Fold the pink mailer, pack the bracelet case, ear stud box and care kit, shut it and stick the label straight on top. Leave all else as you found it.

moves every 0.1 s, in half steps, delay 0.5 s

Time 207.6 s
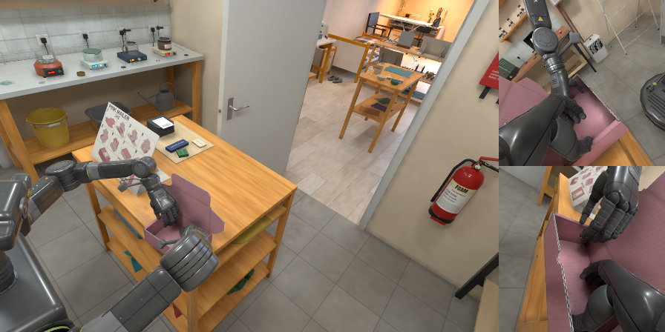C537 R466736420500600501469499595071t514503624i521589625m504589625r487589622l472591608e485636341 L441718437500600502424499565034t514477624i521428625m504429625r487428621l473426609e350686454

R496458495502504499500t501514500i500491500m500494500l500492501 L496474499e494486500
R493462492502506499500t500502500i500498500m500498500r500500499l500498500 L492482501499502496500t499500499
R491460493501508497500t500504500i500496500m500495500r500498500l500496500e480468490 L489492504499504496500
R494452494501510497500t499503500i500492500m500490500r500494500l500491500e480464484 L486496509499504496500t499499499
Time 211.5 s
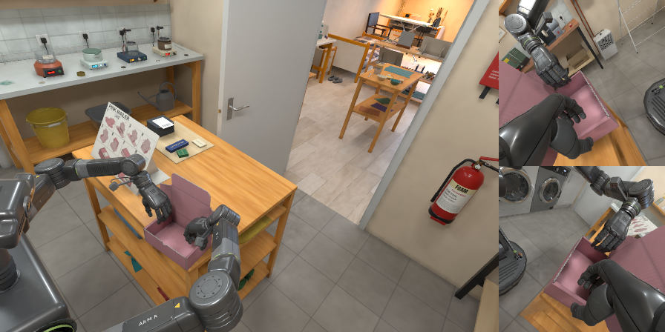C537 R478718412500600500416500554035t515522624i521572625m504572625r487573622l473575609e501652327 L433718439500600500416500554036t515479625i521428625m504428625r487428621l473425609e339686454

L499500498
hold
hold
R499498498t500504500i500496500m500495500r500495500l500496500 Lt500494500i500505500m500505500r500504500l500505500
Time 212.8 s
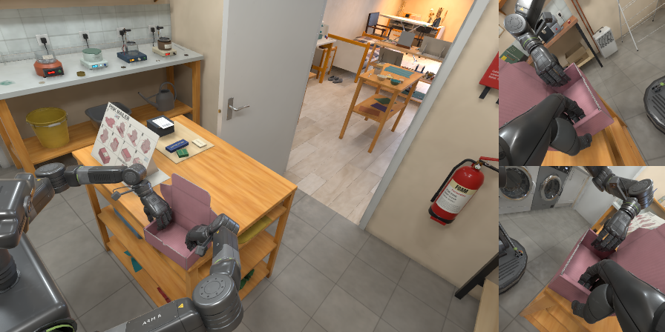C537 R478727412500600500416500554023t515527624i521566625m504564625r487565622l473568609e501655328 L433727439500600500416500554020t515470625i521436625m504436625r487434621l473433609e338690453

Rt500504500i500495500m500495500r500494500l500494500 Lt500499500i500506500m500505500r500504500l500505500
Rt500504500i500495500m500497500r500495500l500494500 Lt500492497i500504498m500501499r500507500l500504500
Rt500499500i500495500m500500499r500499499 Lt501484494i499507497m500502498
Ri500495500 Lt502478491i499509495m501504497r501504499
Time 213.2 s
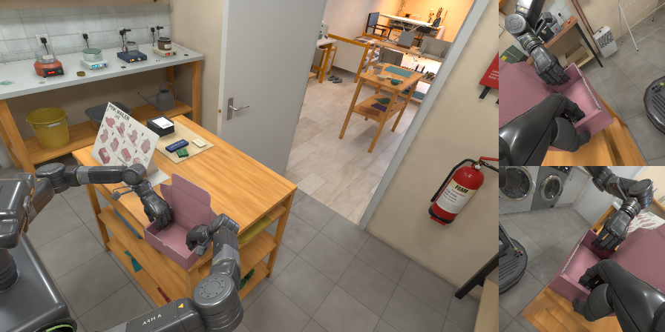C537 R478727412500600500416500554013t515531624i521561625m504558625r487558622l473561610e501655328 L433727439500600500416500554009t515465625i521442626m504441625r487439621l473440609e338690453

Rt500506499i500499499m500498499r501497499 Ll500502499
Rt501514496i500496498m500495499r501498499 Lt502480492i500510496m500505498r501504498
Rt502521493i499493496m501494498r501497499l500498499 Lr501503499
Rt502522492i499491496m501494497 Ll501502500
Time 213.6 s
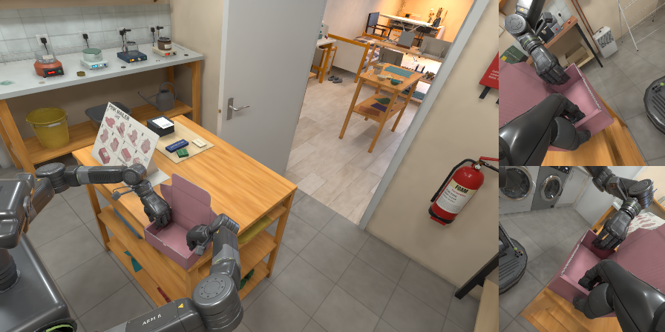C537 R477727412500600500416500554008t515532625i521555626m504555626r487554623l472554610e501655328 L433727439500600500416500554006t515464625i521444625m504443625r487444622l472444610e338690453

Ri499491496l501498499
hold
hold
R499486498r500497499 L499486498
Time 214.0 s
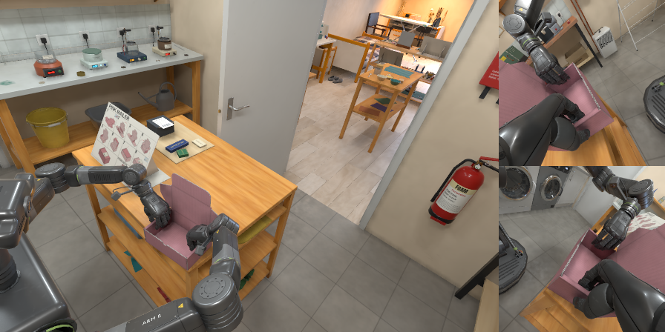C537 R478727412500600500416500554005t515534624i521554625m504554625r488554622l472554610e501655328 L433727439500600500416500554005t515463624i521444625m504443625r488444622l472444609e338690453

R499472498 L499472498e503482503
R506462492500506500500 L510462499500504500500
R514462485500512500500 L523462498500508500500
R526466476500516500500 L541466496500514500500
R534472471502518499500 L554470498500516500500
R536478468502520499500 L558478497500518500500
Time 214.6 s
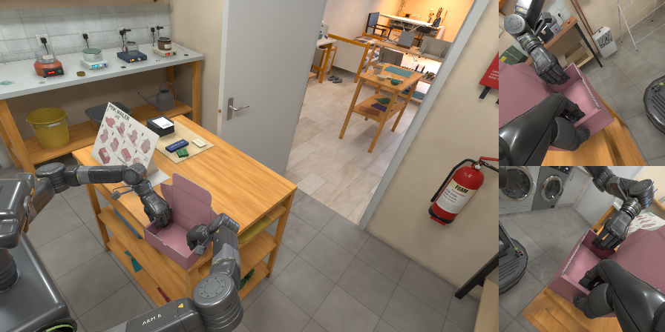C537 R478725412500600500416500554005t515534624i520554625m504554625r488554622l472554609e501654328 L433725439500600500416500554005t515463624i521444625m504443625r488443622l473444610e339689453

R531484472500520500500 L552484497500516500500
R517490481 L531492498502510499500
R506496492500506500500 L512496498
Li499509497r500504498l501503499
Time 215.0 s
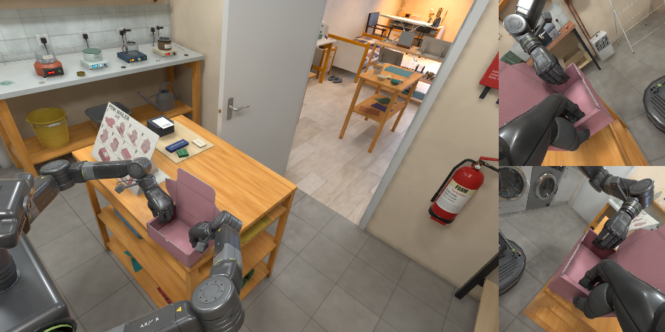C537 R482719408500600500420500561005t515534624i520554625m504554625r487554622l472554609e502650322 L440719439500600500421500561005t515463624i521444625m504443625r488443622l473444610e348686454

Rm500493497l502498499
hold
hold
Ri500492497l501499500 B501499500
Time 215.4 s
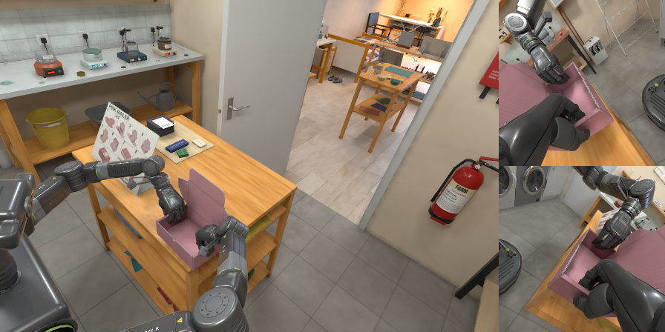C537 R486717405500600500426500567005t515534624i520554625m504554625r487554622l472554609e503649316 L448717439500600500426500567005t515463624i521444625m504443625r488443622l473444610e357685453

B507494500
B517484501
B528473503
B536465504
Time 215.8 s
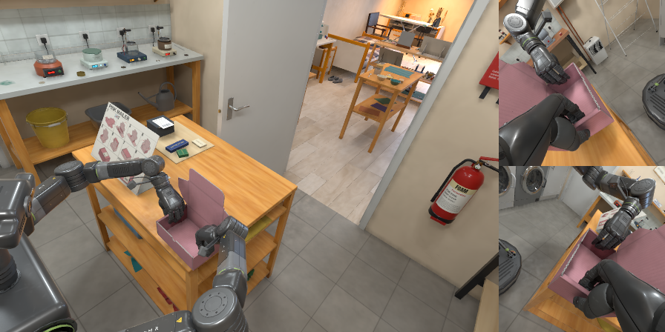C537 R486717405500600500426500567005t515534624i520554625m504554625r487554622l473554609e503649316 L447717439500600500426500567005t515463624i521444625m504443625r487444621l473444610e357685453

B539462503
B536465502
B529472502
B518483502
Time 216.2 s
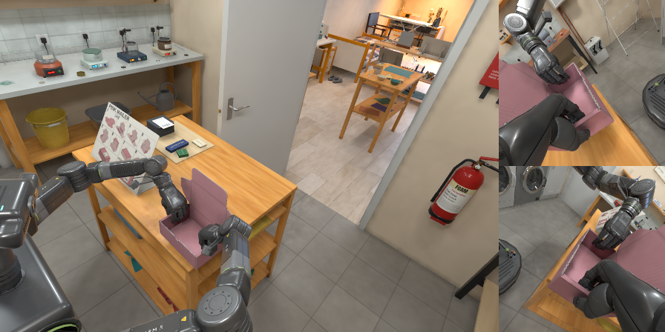C537 R493716406501600500426501567005t515534624i521554625m504554625r487554622l473554610e512649317 L454717440501600500426500567005t515463624i521444625m504443625r487444621l473444610e365685454

B506494502
L489494500 B500497505
B499494511
B500488519
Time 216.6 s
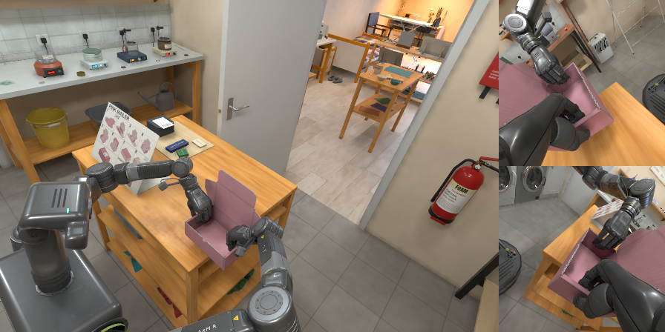C537 R516718408499600500425500567005t515534624i521554625m504554625r487554622l473554610e533649320 L477718442499600500425499567005t515463624i521444625m504443625r487444621l473444610e385685455

Rt503520493m500492496r500498499l500498499 B500483526
B501478532
B501474539
B501471545
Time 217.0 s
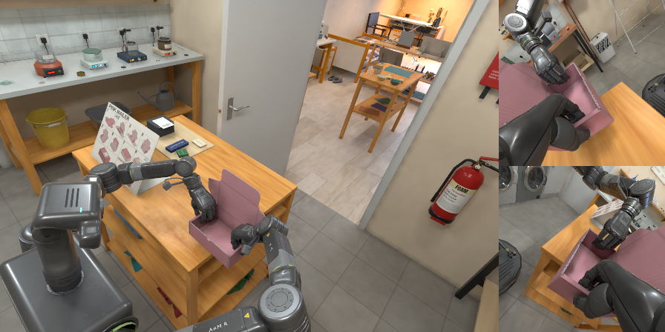C537 R515716409501600500424500565005t515534624i521554625m504554625r487554622l473554610e536648321 L476717442500600500424500565005t515463624i521444625m504443625r487444621l473444610e385685454

B501467552
B502464557
B503460562
B503457567
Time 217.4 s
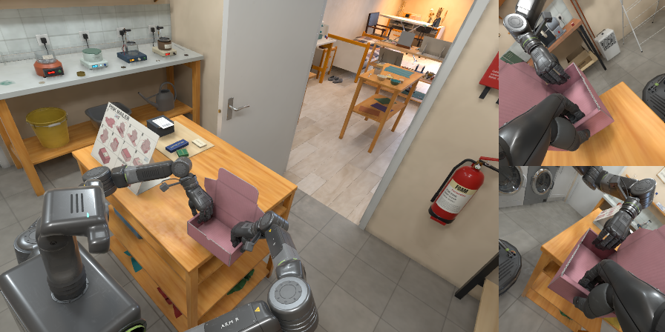C537 R516717413500600500419500558005t515534624i521554625m503554625r487554622l472553609e544649327 L474717442500600500419500558005t515463624i521444625m504443625r487444621l473444610e382685446

B503454572
B503452576
B503450578
Lt502481493 B504448580
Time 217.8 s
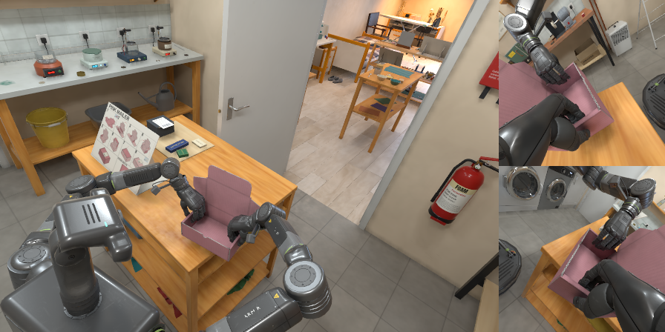C537 R513717420500600500410500544005t515534624i521554625m503554625r487554622l472553609e554649340 L466717442500600500410500544005t515463624i521444625m504443625r487444621l473444610e375685430

B504447582
B504445585
B504445585
B505445586
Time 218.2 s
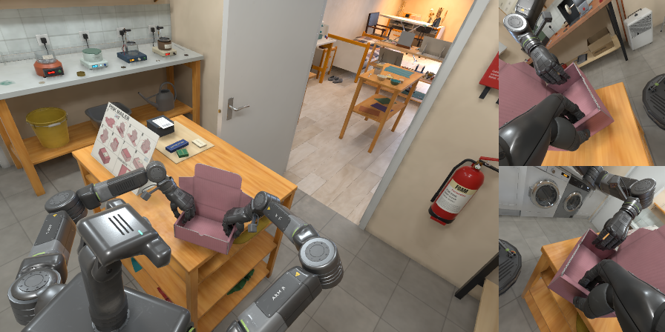C537 R507717428500600500403500523005t515534624i521554625m503554625r487554622l472553609e565649359 L457717439500600500403500523005t515463624i521444625m504443625r487444621l473444610e371685407

B505445587
B504445586
B504445585
B504447583
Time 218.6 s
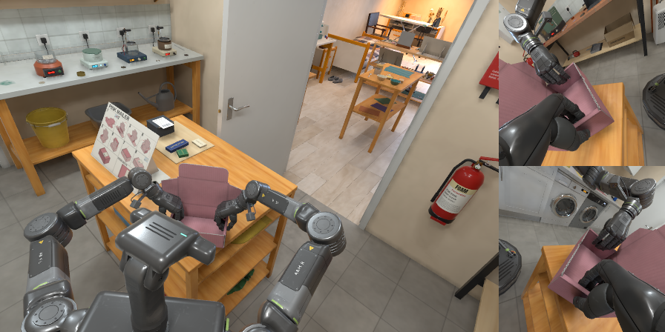C537 R499717435500600500400500498005t515534624i521554625m503554625r487554622l472553609e572649383 L448717434500600500400500498005t515464624i521444625m504444625r487444621l473444610e372685382

B504449580
Rm502491495r500499500 B504451577
B503452574
B503455570
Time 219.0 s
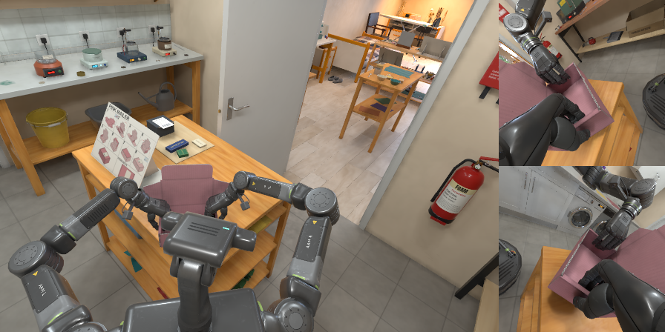C537 R489717441500600500404500473005t515534624i521554625m503554625r487554622l472553609e573649409 L440717426500600500404500473005t515464624i521444625m504444625r487444621l473444610e380685357

R501496497 B503458565
B502461560
B501466554
B501469549
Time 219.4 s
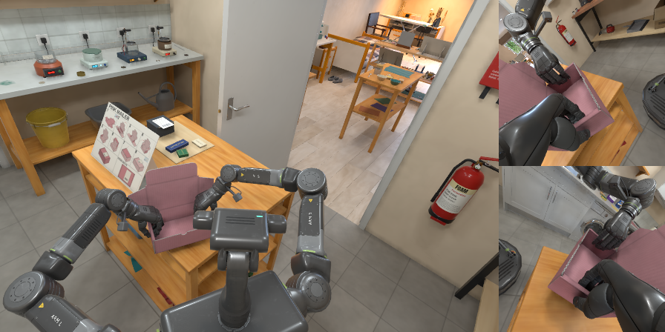C537 R479717443500600500413500451005t516534624i521554625m505554625r487554622l473553609e568649431 L434717418500600500413500452005t515464624i521444625m504444625r487444621l473444610e392685336

B501472543
B501476537
B501481530
B501485523
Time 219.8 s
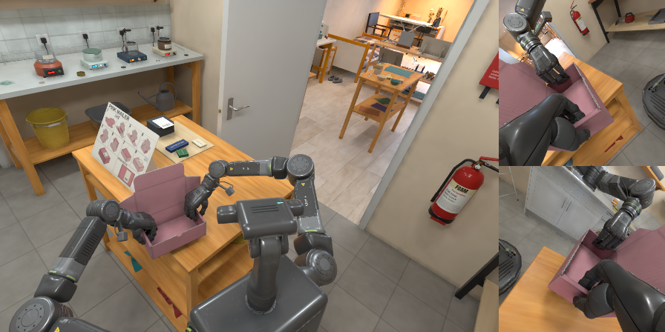C537 R472717444500600500423500436005t516534624i521554625m505554625r487554622l473553609e561649448 L432717411500600500423500437005t515464624i521444625m504444625r487444621l473444610e405685323

B500489517
B500494510
B500497503
B500496500
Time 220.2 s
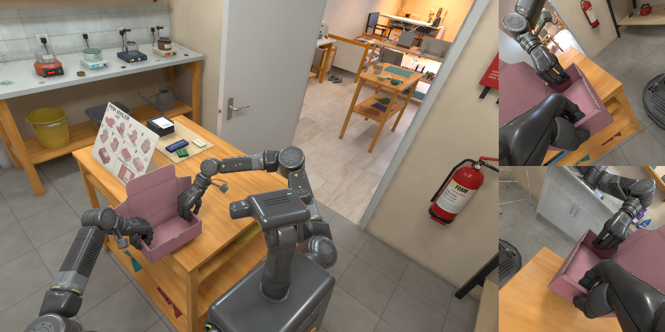C537 R466717443500600500430500428005t516534624i521554625m505554625r487554622l473553609e555649458 L431717406500600500430500428005t515464624i521444625m504444625r487444621l473444610e414685315

B500490500
Li499508497m501503499l502503499 B500484500
B500477499
B500471499
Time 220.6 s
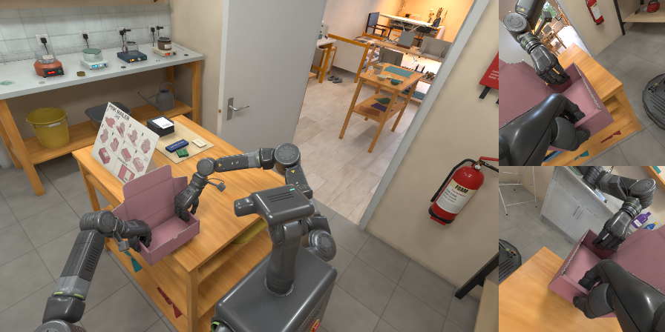C537 R465717443500600500433500426005t516534624i521554625m505554625r487554622l473553609e553649460 L431717404500600500433500426005t515464624i521444625m504444625r487444621l473444610e416685314

B500466500
B500461500
Rt501521492i500493497r500498499l501499500 B500456500
B500451500
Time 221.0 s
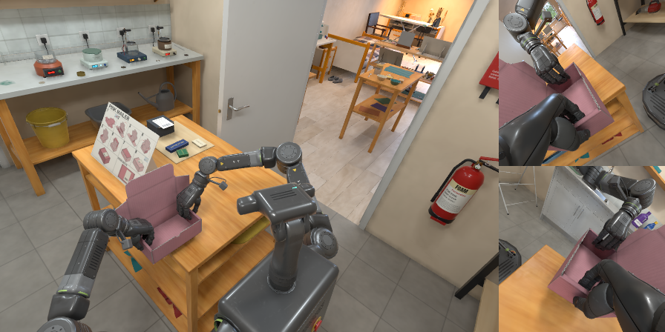C537 R469717447500600500433500426005t516534624i521554625m505554625r487554622l473553609e558649465 L435717409500600500433500426005t515464624i521444625m504443625r487444621l473444610e421685318

B500446500
B500443500
B500439500
B500436499
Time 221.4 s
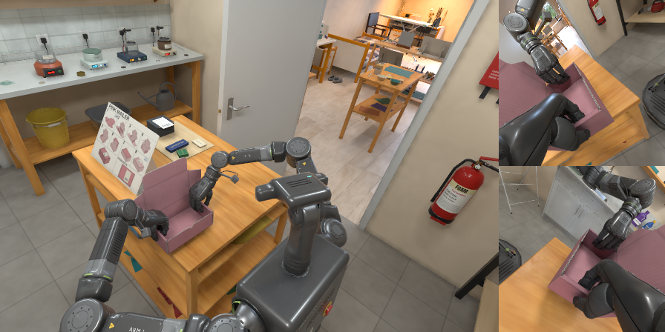C537 R480717460500600500433500426005t516534624i521554625m505554625r487554622l473554609e569649477 L446717421500600500433500426005t515464624i520444625m504443625r487444621l473444610e432685331

B500433499
B500431500
Lt503481493l500503499 B500429500
B500430500
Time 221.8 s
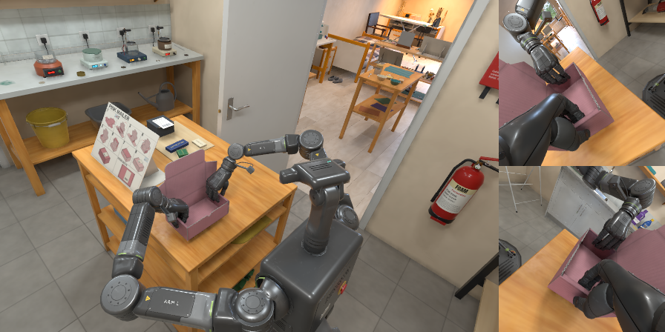C537 R496717477500600500433500426004t516534624i521554625m505554625r487554622l473554609e585649495 L462717439500600500433500426005t515464624i520444625m504443625r487444621l473444610e448685348

B500429499
B500428500
B500429500
B500430500
